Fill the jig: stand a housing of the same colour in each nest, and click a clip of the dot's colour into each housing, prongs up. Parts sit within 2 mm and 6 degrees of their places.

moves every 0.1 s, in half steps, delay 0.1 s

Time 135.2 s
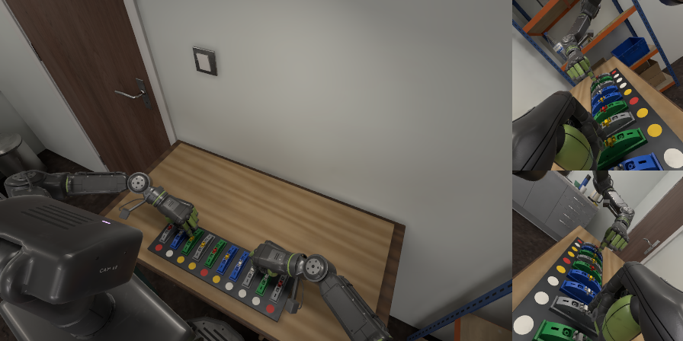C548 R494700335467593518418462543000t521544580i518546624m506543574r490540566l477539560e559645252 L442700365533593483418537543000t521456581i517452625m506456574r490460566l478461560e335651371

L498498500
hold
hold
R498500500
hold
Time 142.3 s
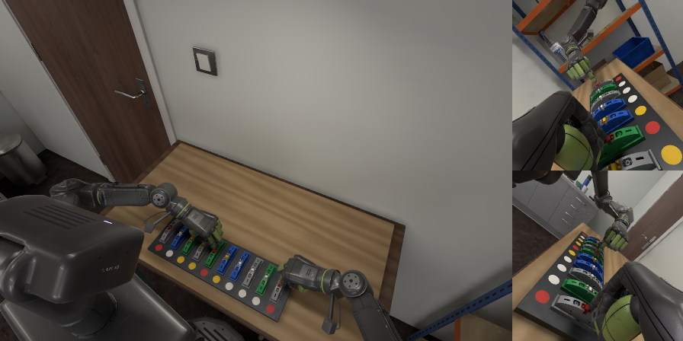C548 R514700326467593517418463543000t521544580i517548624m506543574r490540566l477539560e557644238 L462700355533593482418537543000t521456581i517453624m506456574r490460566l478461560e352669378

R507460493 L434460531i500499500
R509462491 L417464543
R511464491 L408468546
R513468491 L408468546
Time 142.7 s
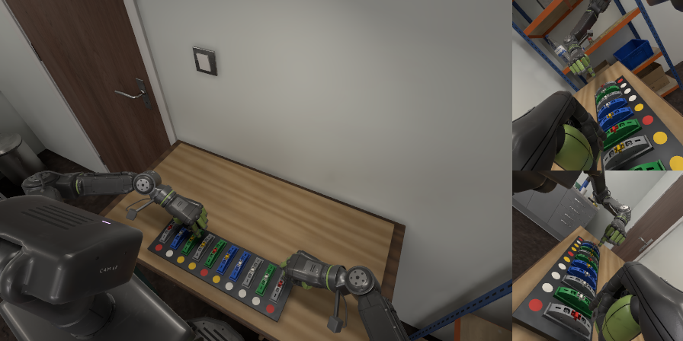C548 R516692324467593518418463543000t521544580i517548624m506543574r490540566l477539560e557640235 L449692362533593483418537543000t521456581i518454624m506456574r490460566l478461560e339654375

R513470491 L410468546
R513468491 L412470546
R513470491 L416470545
R513474493 L423472539
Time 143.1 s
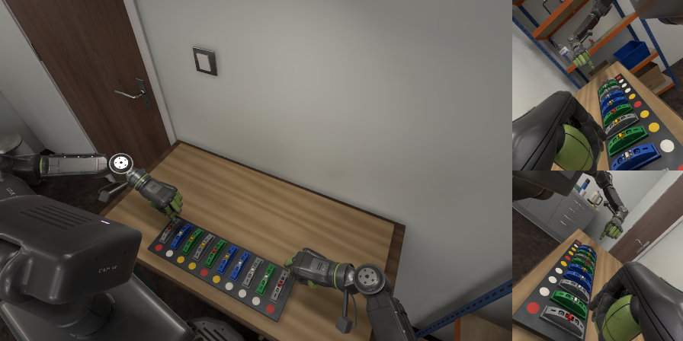C548 R519685323467593518418463543000t521544580i517548624m506543574r490540566l477539560e557638233 L428685372533593483418537543000t521456581i518454624m506456574r490460566l478461560e329627366

R509480495 L440478529e487470470
R504486496 L459486519e486496478
R502492498 L479492510
hold
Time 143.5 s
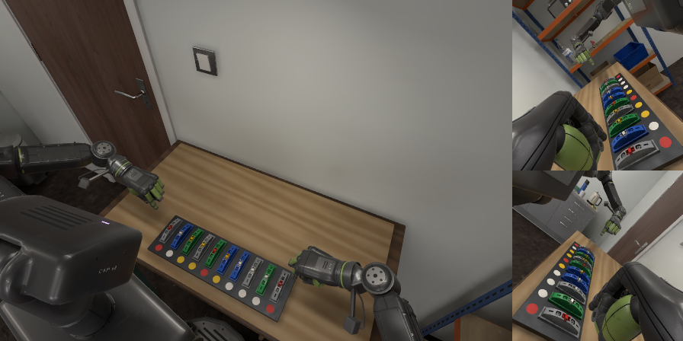C548 R521681321467593518418463543000t521544580i517548624m506543574r490540566l477539560e556637231 L415680379534593483418538543000t521456581i518454624m506456574r490460566l478461560e326618359

hold
hold
hold
hold
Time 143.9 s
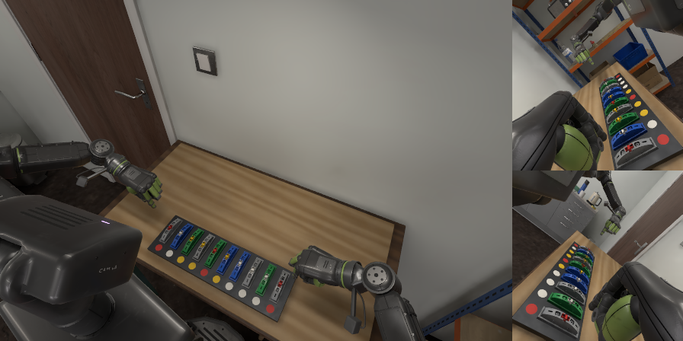C548 R521680321467593518418463543000t521544580i517548624m506543574r490540566l477539560e556637231 L414680380533593483418537543000t521456581i518454624m506456574r490460566l478461560e325618359

Lt500499507i499490503m500500504r500500501
Lt498507528i499476505m499498521r500501513l501502505
Lt496531542i498454503m498478542r499493537l500499526
Lt495549534i503453499m498445544r498456552l497475546
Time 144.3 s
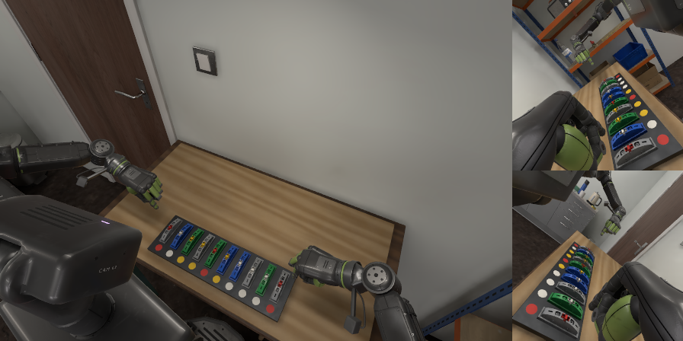C548 R521680321467593517418463543000t521544580i517548624m506543574r490540566l477539560e556637231 L414680380533593483418537543000t520458599i517439628m506456589r490462575l478463563e326618359

Lt496547514i502469497m499448527r498439540l493445539
Li502483496m500465508r499449516l494442516
Lt499512498i503492498m500483500r500473501l498460496
Lr500487498l500482493
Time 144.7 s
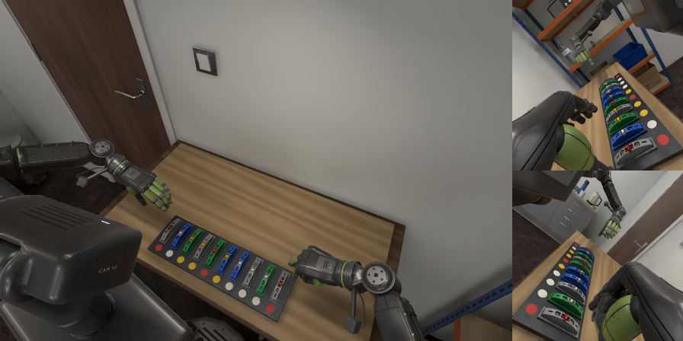C548 R521680321467593517418463543000t521544580i517548624m506543574r490540566l477539560e556637231 L414680380533593483418537543095t515509624i519397625m504401626r487402623l471408608e325618359

hold
Ll500497498
Ri500501500
Rt500500508i499509503m500500504r500500501
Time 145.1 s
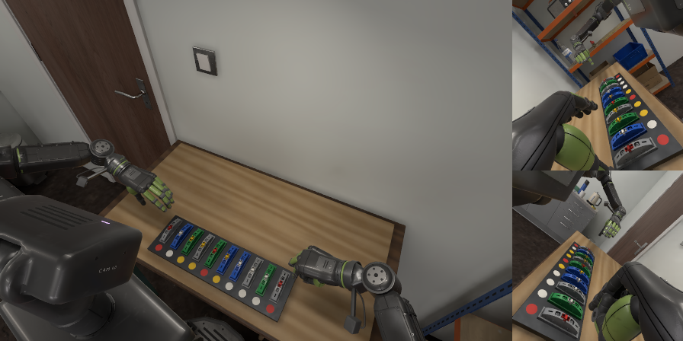C548 R521680321467593517418463543000t521544580i517547624m506543574r490540566l477539560e556637231 L414680380533593483418537543096t515512623i521396625m504394626r487393622l472399604e325618359

Rt498492529i499528505m500502521r500498513l501498505
Rt495468542i501540503m498522542r499509538l501501526
Rt495449533i503545498m498555544r498545552l497525546
Rt496455514i505532495m499553527r498562539l493555539
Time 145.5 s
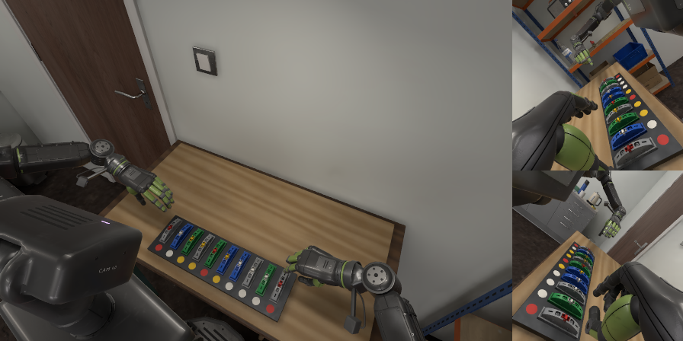C548 R521680321467593517418463543026t518526618i517581629m504554609r489542595l479537578e556637231 L414680380533593483418537543096t515512623i521396625m504394626r487393622l472398604e326618359

Rt498473499m500539507l494560515
Rt499489498m500517500r500526500l498537498
Rr500512498l501516495
Rl501506497
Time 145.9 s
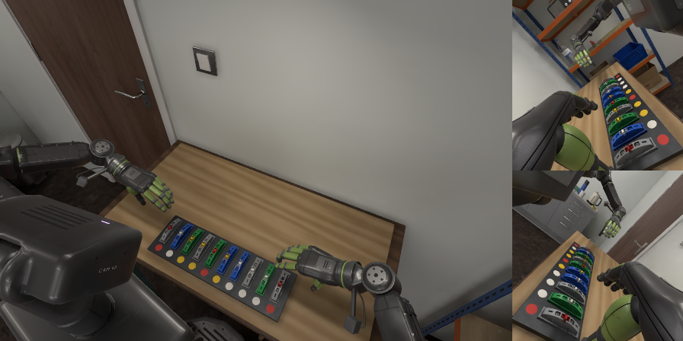C548 R521680321467593517418463543096t515488623i521603625m504605626r488602622l471599605e556637231 L414680380533593483418537543096t515512623i521396625m504394626r487393622l472398604e326618359

Rl500505497
Rl499504498
hold
hold
hold
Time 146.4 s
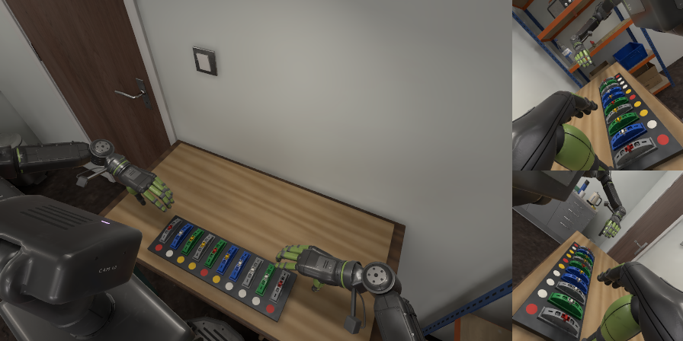C548 R521680321467593517418463543096t515488623i521603625m504606626r488607621l472604603e556637231 L414680380533593483418537543096t515512623i521396625m504394626r487393622l472398604e326618359

hold
hold
hold
hold
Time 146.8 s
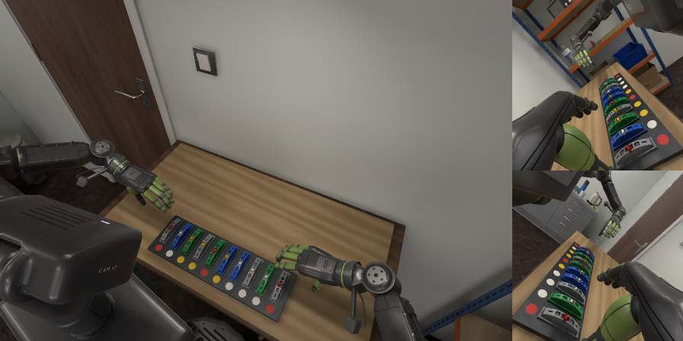C548 R521680321467593517418463543096t515488623i521603625m504606626r488607621l472604602e556637231 L414680380533593483418537543096t515512623i521396625m504394626r487393622l472398604e326618359

hold
hold
hold
hold
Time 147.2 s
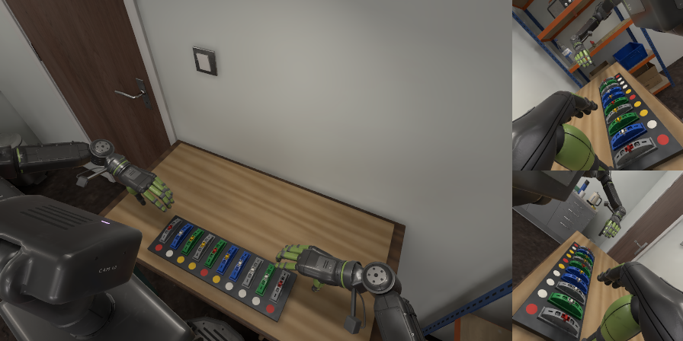C548 R521680321467593517418463543096t515488623i521603625m504606626r488607621l472604602e556637231 L414680380533593483418537543096t515512623i521396625m504394626r487393622l472398604e326618359

done
